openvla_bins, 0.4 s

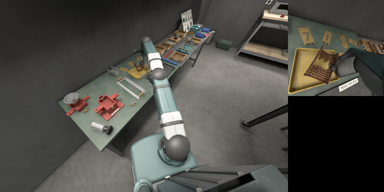R -11 -299 931, 0 81 59, -10 -59 80, 0, tips 33 50 118, 21 45 120, 4 46 118. Base. Camera 648, 0 -61 -79

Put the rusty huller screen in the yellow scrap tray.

129 130 131 127 129 131 0 128 128 128 128 128 128 128 128 128 128 128 128
